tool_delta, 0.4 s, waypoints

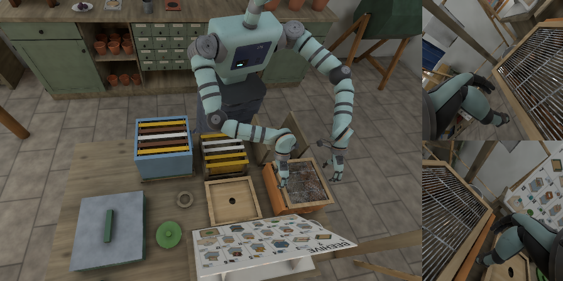R 375 843 388, 0 100 0, 8 0 -100, 56, tips 12 5 105, 18 74 105, 4 74 106. L 619 841 424, 0 100 0, -21 0 98, 56, tips 13 -5 104, 18 -74 105, 4 -74 105. Base. Camera 985, 7 82 57, 100 -8 0

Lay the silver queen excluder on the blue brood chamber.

R504499528500500500501t500501500i500500500m500500500 L497499530500500500501t500500500i500500500m500500500
